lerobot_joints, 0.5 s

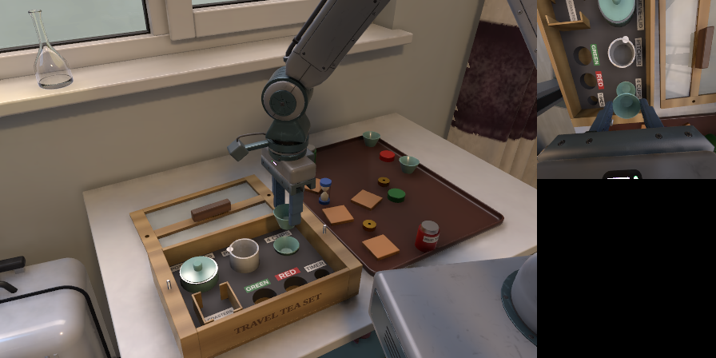R joints -23 34 27 119 -27 34 -40, 370 309 124, 0 0 -100, 94 33 0, 48. Torso joints 532. Base. Camera -236 413 594, 83 -10 -55, -13 -99 -1
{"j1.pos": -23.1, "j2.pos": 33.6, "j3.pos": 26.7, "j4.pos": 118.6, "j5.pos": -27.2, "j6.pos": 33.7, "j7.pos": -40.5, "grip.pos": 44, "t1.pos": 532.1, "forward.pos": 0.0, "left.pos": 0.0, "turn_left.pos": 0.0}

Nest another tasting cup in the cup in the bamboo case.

{"j1.pos": -23.6, "j2.pos": 34.3, "j3.pos": 26.3, "j4.pos": 118.8, "j5.pos": -27.6, "j6.pos": 33.0, "j7.pos": -40.0, "grip.pos": 35, "t1.pos": 532.0, "forward.pos": -0.1, "left.pos": 0.0, "turn_left.pos": 0.0}
